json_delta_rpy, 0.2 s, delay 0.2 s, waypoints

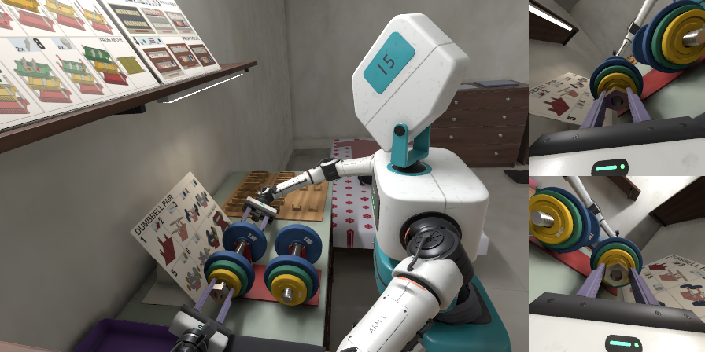R 546 -91 100, -1 100 0, 88 1 48, 57. L 544 189 100, 4 -100 -9, -86 1 -51, 44. Base. Camera 220 764 695, 26 -88 -40, -97 -24 -10

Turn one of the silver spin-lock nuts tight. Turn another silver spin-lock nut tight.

{"right": {"position": {"x": -0.6, "y": 1.8, "z": -0.5}, "rotation": {"roll": 0.2, "pitch": 15.9, "yaw": -0.1}, "grip": 0.28}, "left": {"position": {"x": 0.2, "y": 1.5, "z": -0.7}, "rotation": {"roll": 0.5, "pitch": 46.5, "yaw": 4.5}, "grip": 0.27}, "base": {"forward": 0.4, "left": 0.0, "turn_left": 0.0}}
